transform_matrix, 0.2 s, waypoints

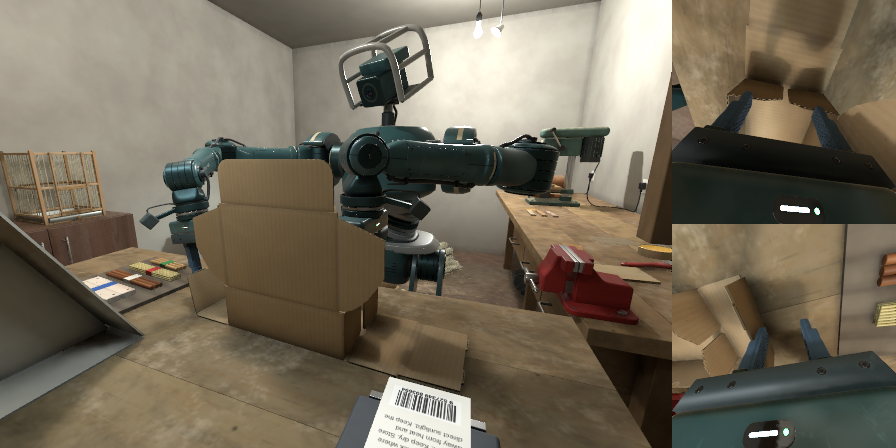R 541 -228 48, 1 17 -98, 0 -98 -17, 45. L 534 127 85, 0 0 -100, 100 -1 0, 84. Base. Camera 970 302 298, -87 -44 -23, -45 89 -1
right matrix: 1.000 -0.005 0.008 0.541 -0.006 -0.985 0.173 -0.228 0.007 -0.173 -0.985 0.048; gripper: 0.045
left matrix: 0.013 1.000 -0.001 0.534 1.000 -0.013 0.004 0.127 0.004 -0.001 -1.000 0.085; gripper: 0.084
base: 0.000 0.000 0.000

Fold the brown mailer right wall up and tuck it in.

right matrix: 1.000 -0.007 -0.007 0.541 -0.006 -0.989 0.148 -0.223 -0.008 -0.148 -0.989 0.036
left matrix: 0.015 1.000 -0.002 0.534 1.000 -0.015 0.005 0.126 0.005 -0.002 -1.000 0.071
